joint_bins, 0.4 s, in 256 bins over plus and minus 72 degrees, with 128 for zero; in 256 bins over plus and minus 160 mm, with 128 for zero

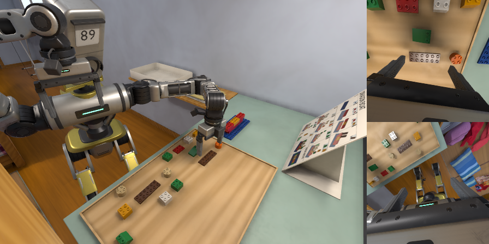R joints 158 20 -106 95 -27 97 -110, 271 -45 319, 0 0 -100, 0 -100 0, 110. L joints 91 74 -78 109 94 -102 40, 393 360 68, 0 0 -100, -10 100 0, 110. Torso joints 219. Base. Camera 793 -50 563, -69 47 -56, 56 83 1

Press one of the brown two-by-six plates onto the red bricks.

128 128 128 127 128 129 128 255 134 126 119 128 128 132 143 255 126 128 128 128
